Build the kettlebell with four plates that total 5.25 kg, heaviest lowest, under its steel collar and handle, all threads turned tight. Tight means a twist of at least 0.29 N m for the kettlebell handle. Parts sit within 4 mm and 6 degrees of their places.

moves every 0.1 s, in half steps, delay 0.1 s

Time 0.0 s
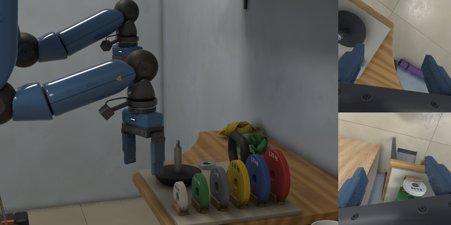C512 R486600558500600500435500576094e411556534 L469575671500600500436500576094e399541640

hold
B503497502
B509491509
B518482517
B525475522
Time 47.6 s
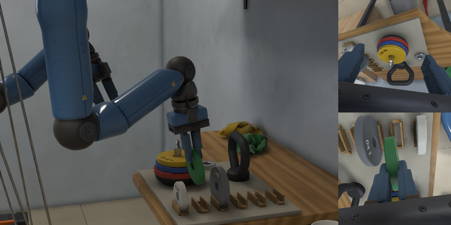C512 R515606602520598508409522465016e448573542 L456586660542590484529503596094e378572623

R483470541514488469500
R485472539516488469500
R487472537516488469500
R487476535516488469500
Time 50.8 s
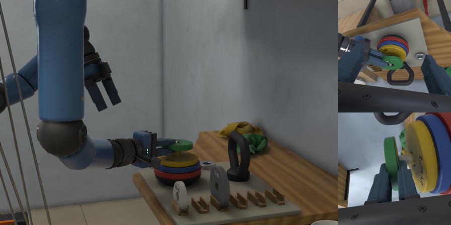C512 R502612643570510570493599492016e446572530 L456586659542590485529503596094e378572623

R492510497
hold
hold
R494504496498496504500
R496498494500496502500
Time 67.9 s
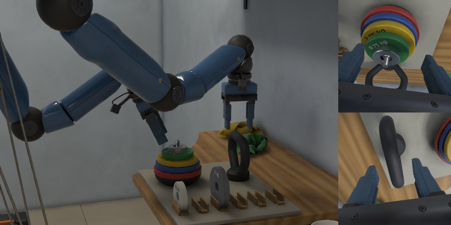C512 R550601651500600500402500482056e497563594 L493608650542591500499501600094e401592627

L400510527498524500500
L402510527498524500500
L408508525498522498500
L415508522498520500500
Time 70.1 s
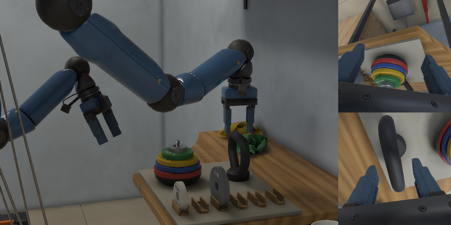C512 R550605651500600500402500482056e497563594 L456611659542589485529503596094e378597623

R500564502
R500554500
R500536500
R500520500
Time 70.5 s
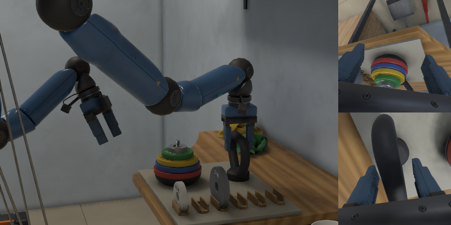C512 R550619651500600500402500482056e496565593 L456611660542589485529503596094e378597623

hold
R500502500
hold
hold
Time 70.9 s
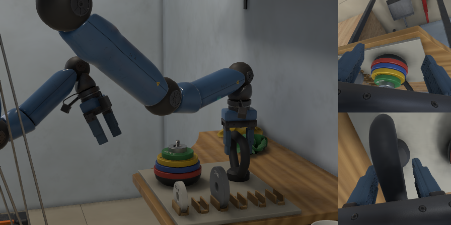C512 R550620651500600500402500482056e496565593 L456611659542589485529503596094e378597623

R500498500500498500460
R500498500500498500460
R500498500500500500460
hold
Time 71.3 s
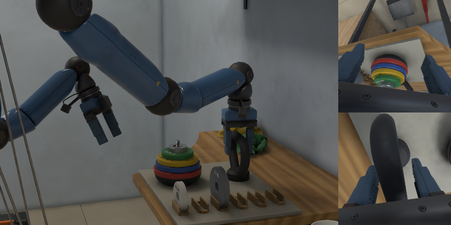C512 R550620651500600500402500481040e496565593 L456611659542589485529503596094e378597623

R500500498500500500460
hold
hold
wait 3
R498496500 L500496500
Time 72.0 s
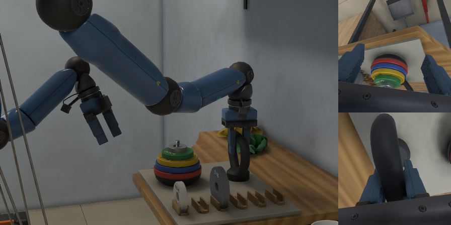C512 R550620651500600500402500481031e496565593 L456611660542589485529503596094e378597623

R498488498e498492500 L500486500e504490504
R498474498e500476500 L500474500e502476502
R500454500e502462502 L498464498500500500500e502462500
R500440502e502456502 L496454496e502458502
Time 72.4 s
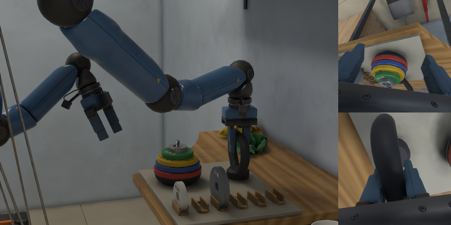C512 R550618651499600499402499481031e496563593 L456607660542590485529503596094e378595623

R498432500e502456502 L496448498e504458504
R498440500e500458502 L498454498e504460504
R500450500e500460500 L498460498e502460502
R500454500e500460500 L498460498e500460500
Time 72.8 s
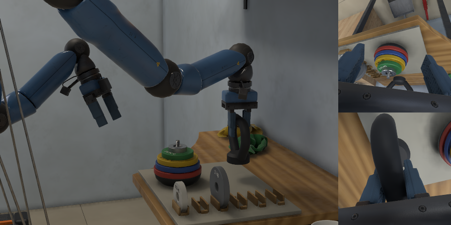C512 R550605651500600500402500481031e496552593 L456596660542590485529503596094e379583623

R500452500e500460500 L498458500500500500500e500460500
R498454498e500460500 L498462498e500460500
R498454498e500460500 L498462498e500460500
R498454498e500460500 L498462498e500460500
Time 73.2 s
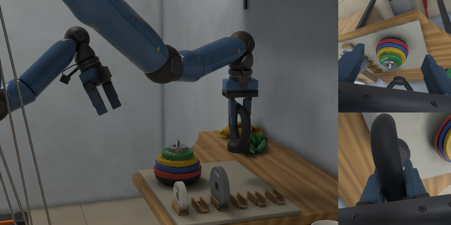C512 R551597651500600500402500481031e496545593 L456588660542590485529503596094e379577624

R498452500e500460500 L498458498e500460500
R498452500e500460500 L498458498e500460500
R498452500e500460500 L498460500e500460500
R498452498e500460500 L498462500e500460500
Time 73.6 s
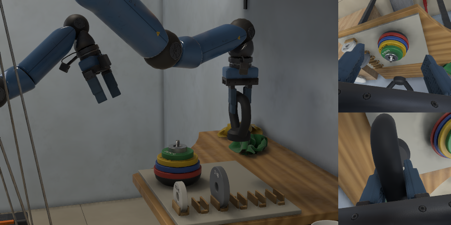C512 R551588652500600500402500481031e496536593 L456579660542590485529503596094e379568624

R498456498e500460500 L498462498e498460498
R498464498e500460500 L496470498e496460496
R498476498e500472500 L496482498e496472496
hold
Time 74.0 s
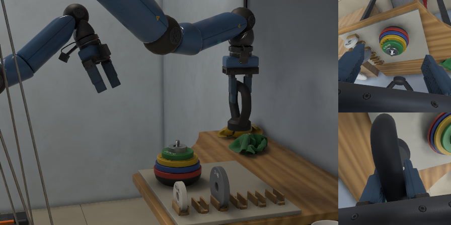C512 R551581651500600500402500481031e496527593 L456572660542590485529503596094e378559623

hold
hold
hold
hold
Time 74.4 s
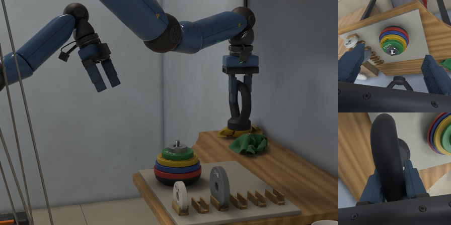C512 R551581651500600500402500481031e496526593 L456572660542590485529503596094e378558623

R486490497500496500500
R472490496500490500500
R451494494500482500500
R435494491500474500500
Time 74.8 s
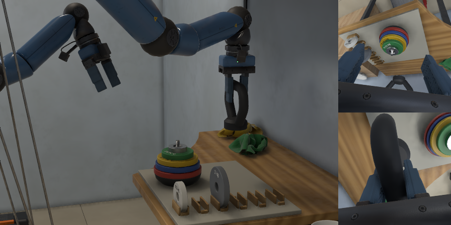C512 R547581651500600500403500476031e494528592 L456572660542590485529503596094e378558623

R423496490500468500500
R421494490500466500500
R419496488500466500500
R421498490500466500500
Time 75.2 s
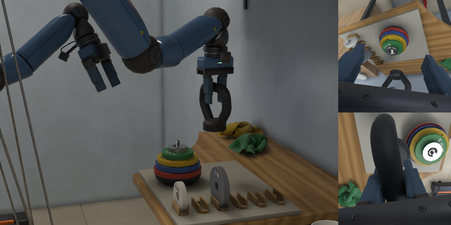C512 R530581649500600500412500453031e484538587 L456572660542590485529503596094e378558623

R423500490500466500500
R425502491500466500500
R431508491500468500500
R439510492500472500500
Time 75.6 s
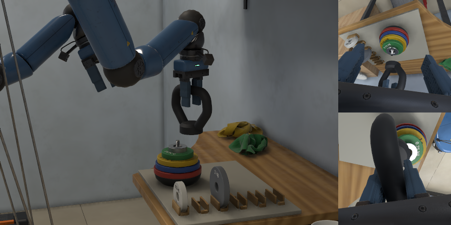C512 R512584647500600500429500429031e472546580 L456572660542590485529503596094e378558623

R455508493500480500500
R472506496500486500500
R488500499
hold
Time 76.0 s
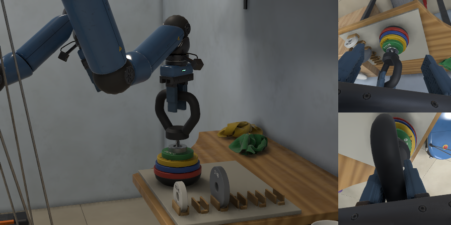C512 R505587646500600500438500421031e468548578 L456572660542590485529503596094e378558623

R500492500
hold
hold
R500494498
R502498500
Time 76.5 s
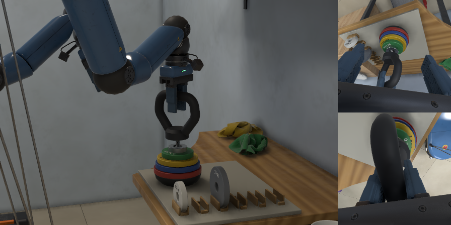C512 R505587646500600500438500422031e468548578 L456572660542590485529503596094e378558623

R504502500
R504504500
R500508500
R498508498
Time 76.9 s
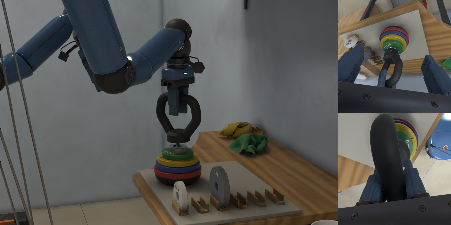C512 R506589646500600500438500422031e468548578 L456572660542590485529503596094e378558623

R500508498
R500502500
hold
hold
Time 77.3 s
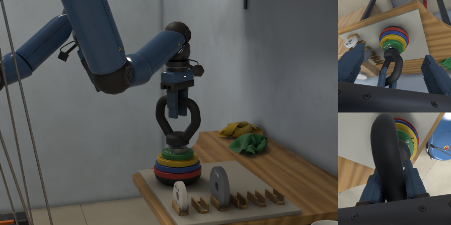C512 R506591646500600500438500422031e468548578 L455572660542590485529503596094e378558623

hold
R500500498500544500500
R500500498500588500500
R500498498500602500500
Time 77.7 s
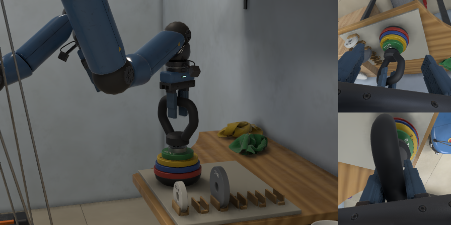C512 R506591646500600500421500439031e468549578 L455572660542590485529503596094e378558623

R500498498502602500500
R502498498502602500500
R502498500500602500500
R502498500500602500500
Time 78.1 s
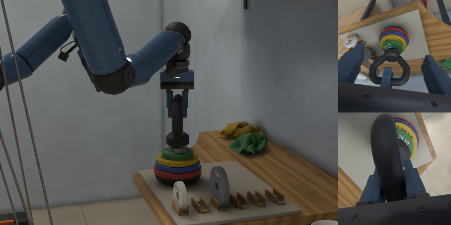C512 R506591646500600500401500514031e468549578 L455572660542590485529503596094e378558623

R502498500500602500500
R502498500500602500500
R502498498500602500500
R504498498500602500500
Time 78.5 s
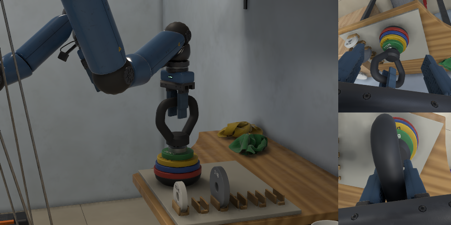C512 R505591646500600500440500580031e468549578 L455572660542590485529503596094e378558623

R504498498500602500500
R504498498500602498500
R504496498500596498500
R504496498500558500500
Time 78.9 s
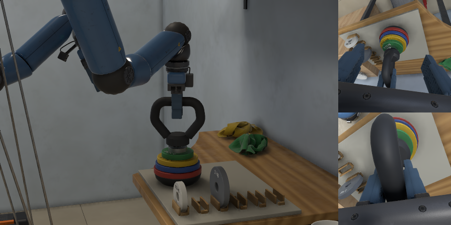C512 R505591646500600500515500599031e468549578 L455572660542590485529503596094e378558623

R504496498500518500500
hold
hold
R504502498500500500514
hold
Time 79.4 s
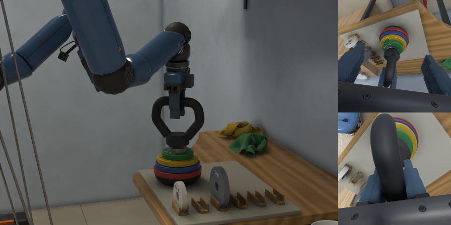C512 R505591646500600500532500595031e468549578 L455572660542590485529503596094e378558623

hold
R502502498
hold
hold
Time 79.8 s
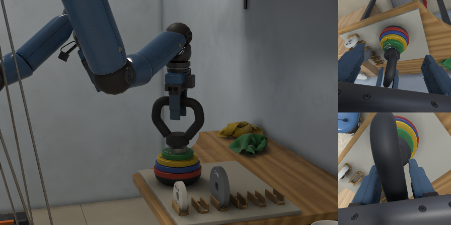C512 R506592646500600500532500595045e468549578 L456572659542590485529503596094e378558623

R498496500
R498490500
R500476500
R500460500502500498500
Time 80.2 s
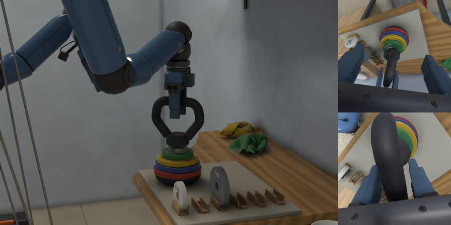C512 R506589646500600500532500595045e468548578 L455572660542590485529503596094e378558623

R502446502508500495500
R502438502514500493500
R500442502517500491500
R500458504515500491500
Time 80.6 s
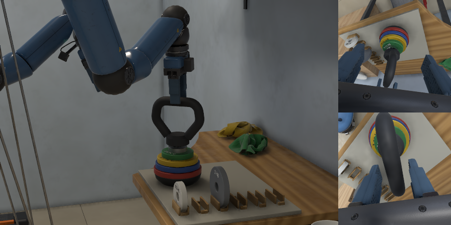C512 R506576647505599509531490594045e468549577 L456572660542590485529503596094e378558623

R500476502510500495500
R500490500504500498500
hold
R502500502
